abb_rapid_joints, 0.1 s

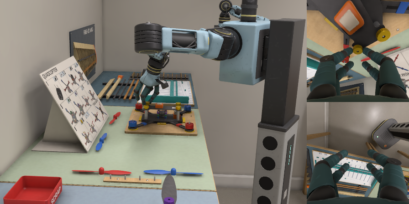R joints 116 98 -90 120 -80 114 70, 326 -423 254, 0 0 -100, -70 71 0, 42, tips 19 -29 131, 19 29 131, -19 29 131, -19 -29 131. L joints 106 63 -119 135 -116 66 158, 416 187 88, 35 -6 -93, 17 98 1, 19, tips 19 17 132, 19 -18 131, -19 -18 131, -19 18 131. Torso joints 723. Base. Camera -486 1550 509, 51 -82 -26, -84 -54 2
T_ROB_R: MoveAbsJ [116.0,98.1,-89.9,120.4,-79.6,113.9,69.9], vmax, fine, tool0;
T_ROB_R: g_MoveTo 42.0;
T_ROB_R: Set_thumb [18.6,-29.2,130.6];
T_ROB_R: Set_index [18.6,29.0,131.4];
T_ROB_R: Set_middle [-18.6,29.0,131.4];
T_ROB_R: Set_ring [-18.6,-29.0,131.4];
T_ROB_L: MoveAbsJ [106.1,62.7,-119.2,135.2,-115.7,65.7,158.4], vmax, fine, tool0;
T_ROB_L: g_MoveTo 19.5;
T_ROB_L: Set_thumb [18.7,17.2,131.6];
T_ROB_L: Set_index [18.6,-18.5,131.2];
T_ROB_L: Set_middle [-18.6,-17.6,130.9];
T_ROB_L: Set_ring [-18.6,17.9,130.9];
Set_torso [723.1];
Set_base [0.0,0.0,0.0];

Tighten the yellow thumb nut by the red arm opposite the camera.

T_ROB_R: Set_thumb [18.6,-29.9,131.2];
T_ROB_R: Set_index [18.6,29.3,131.4];
T_ROB_R: Set_middle [-18.6,29.3,131.4];
T_ROB_R: Set_ring [-18.6,-29.3,131.4];
T_ROB_L: MoveAbsJ [106.6,66.8,-119.6,134.3,-110.4,59.5,135.0], vmax, fine, tool0;
T_ROB_L: g_MoveTo 3.9;
T_ROB_L: Set_thumb [18.7,13.2,129.6];
T_ROB_L: Set_index [18.6,-13.5,129.2];
T_ROB_L: Set_middle [-18.6,-13.6,128.9];
T_ROB_L: Set_ring [-18.6,13.9,128.9];
Set_base [-0.1,0.0,0.0];
